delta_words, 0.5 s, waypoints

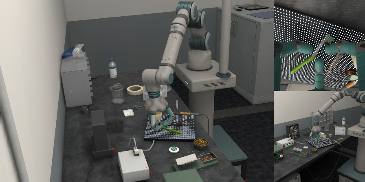R 68 833 1421, 11 99 -4, 38 0 93, 32, tips 0 -27 161, 22 13 160, -22 13 161. Camera 849, -2 40 92, 100 6 0

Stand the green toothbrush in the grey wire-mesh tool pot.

R right 1 down 2 cw 1 close 16t500509500i494496501m508495500
